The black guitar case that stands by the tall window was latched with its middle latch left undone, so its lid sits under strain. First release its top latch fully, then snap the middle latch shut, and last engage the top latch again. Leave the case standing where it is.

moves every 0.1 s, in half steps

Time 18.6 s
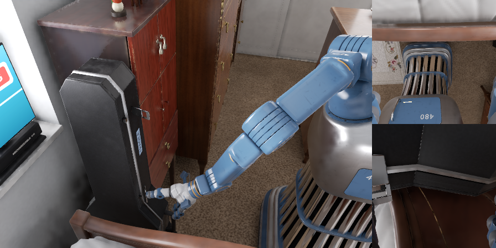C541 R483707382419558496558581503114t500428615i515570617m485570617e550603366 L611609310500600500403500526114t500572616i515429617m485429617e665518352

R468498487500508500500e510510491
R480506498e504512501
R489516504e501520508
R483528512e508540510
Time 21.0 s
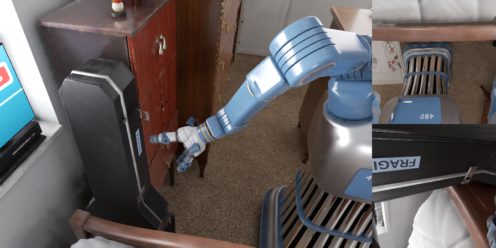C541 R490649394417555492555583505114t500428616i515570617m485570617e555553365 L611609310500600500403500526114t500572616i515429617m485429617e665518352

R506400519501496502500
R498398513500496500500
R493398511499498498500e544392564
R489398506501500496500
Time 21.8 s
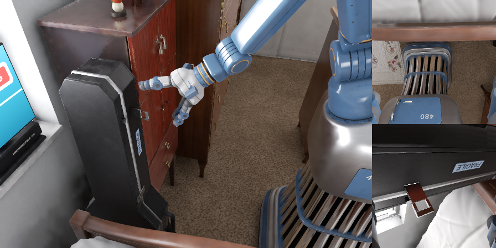C541 R485606398420559490558581507114t500428616i515570617m485570617e575513391 L611609310500600500403500526114t500572616i515429617m485429617e665518352

R446442507499500498500
R439452507
R444458508499500498500
R466474505
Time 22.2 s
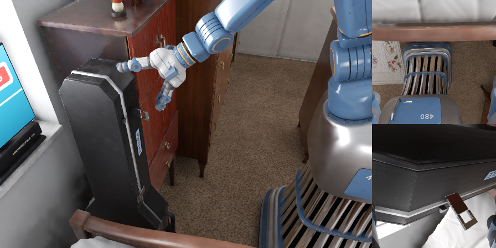C541 R473595400421560490560580507114t500428616i515570617m485570617e574511402 L611609310500600500403500526114t500572616i515429617m485429617e665518352

R488490502
hold
hold
hold
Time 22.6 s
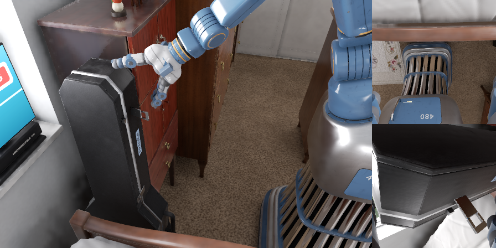C541 R471593400421560490560580507114t500428616i515570617m485570617e574511403 L611609310500600500403500526114t500572616i515429617m485429617e665518352

hold
R503500501
hold
hold
hold
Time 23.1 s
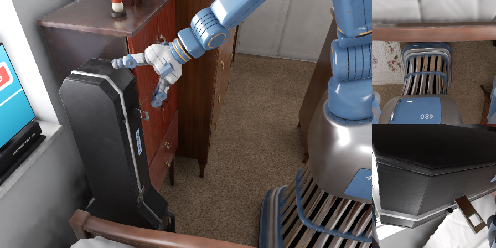C541 R472594400421560490560580507114t500428616i515570617m485570617e574511403 L611609310500600500403500526114t500572616i515429617m485429617e665518352

R487500479500508500500
R474498458500518500500
R467498450500522500500
R469498457500526500500
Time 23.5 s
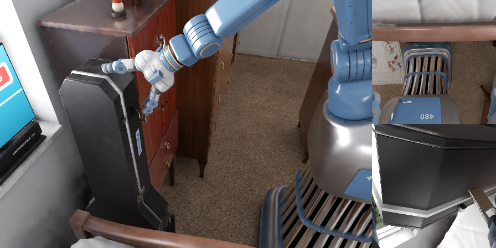C541 R466593391420560501560580499114t500428616i515570617m485570617e573515390 L611609310500600500403500526114t500572616i515429617m485429617e665518352

R471498467500530500500
R472500473501530502500
R475502483501528502500
R479506492500524500500
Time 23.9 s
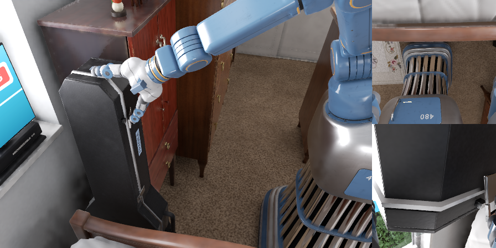C541 R460594386422560518558580486114t500428616i515570617m485570617e572524374 L611609310500600500403500526114t500572616i515429617m485429617e665518352

R485514501499514498500
R490524503
R492528502501500504500
R492530502503498510500 L500500500
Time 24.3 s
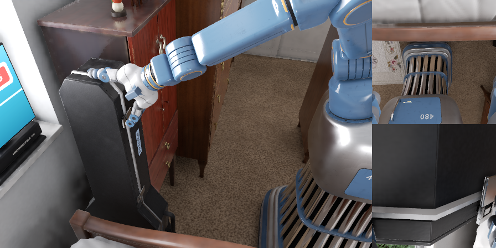C541 R458597386421557521555582484114t500423612i515570617m485570617e569530369 L612609310500600500403500526114t500572616i515429617m485429617e665518352

R489528504504500513500t500505503
R485526505507500515500t500508505
R483524507507500517500t500510506
R483524507506500517500t500512507
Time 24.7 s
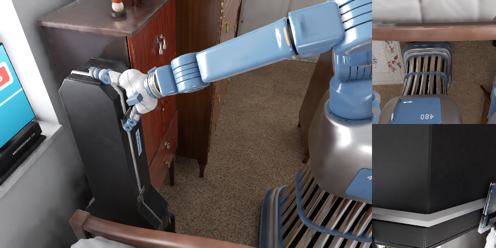C541 R457598387415547523545588487114t500421611i515576614m485576614e570539359 L612609310500600500403500526114t500572616i515429617m485429617e665518352

R490516503501500502500t500514508i500495503m500493504
R503504501498500486500t500515508i500492505m500492505
R514482498496500482500t500515508i500492505m500491505
R528468495496498480500t500514507i500494503m501491504
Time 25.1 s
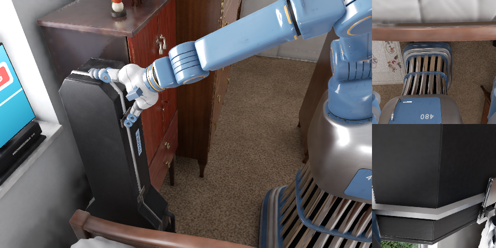C541 R459595386420555522553583484114t500431617i515571618m484570618e571532365 L611609310500600500403500526114t500572616i515429617m485429617e665518352

R556472490499492490500i500498500m500497501
R575484491500486500500i500501499m500501499
R553494493501490502500t500495498
Rt500492496m500503499
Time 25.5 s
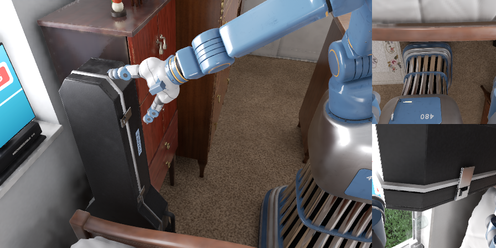C541 R471592385419557516556582488112t500435619i515570618m485569618e581523368 L612609310500600500403500526114t500572616i515429617m485429617e665518352

Rt500492496
hold
R508498499500498500500t500497499
R539498498501492502500
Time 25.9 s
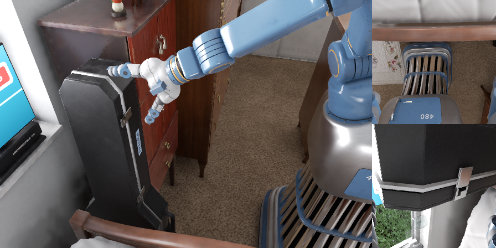C541 R472592385419557515556582489114t500429616i515570618m485571618e581522368 L611609310500600500403500526114t500572616i515429617m485429617e665518352

R573498497501484504500
R594498497499482504500e573470499
R599498501499482504500e575472503
R588500505501486504500e568480501
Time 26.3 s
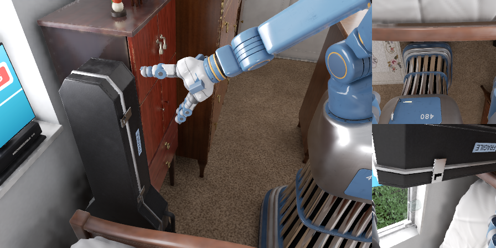C541 R492592384416554504554584496114t500428616i515570617m485571618e596517367 L612609310500600500403500526114t500572616i515429617m485429617e665518352

R569500505501490504500e556488499
R539500502e531496498
Re510500499
R500500500500500500500
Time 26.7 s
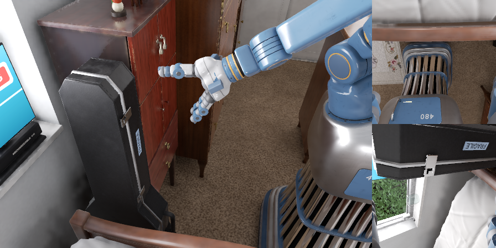C541 R499592385415553502553585498114t500429616i515570617m485571618e604515367 L611609310500600500403500526114t500572616i515429617m485429617e665518352

hold
hold
hold
hold
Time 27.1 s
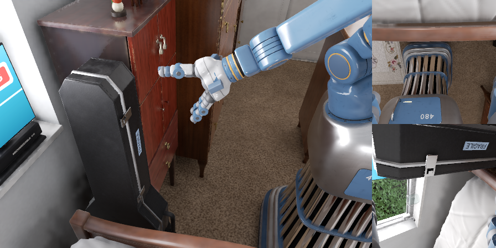C541 R500592385415553502553585498114t500429616i515570617m485571618e604515367 L611609310500600500403500526114t500572616i515429617m485429617e665518352

hold
hold
hold
hold
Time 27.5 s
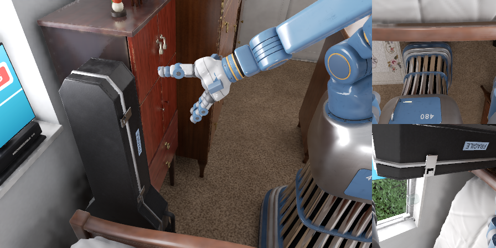C541 R500592385415553502553585498114t500429616i515570617m485571618e604515367 L611609310500600500403500526114t500572616i515429617m485429617e665518352

hold
hold
hold
hold
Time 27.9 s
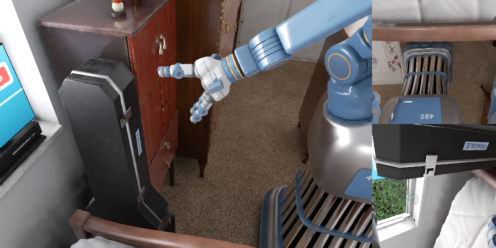C541 R500592385415553502553585498114t500429616i515570617m485571618e604515367 L611609310500600500403500526114t500572616i515429617m485429617e665518352

done
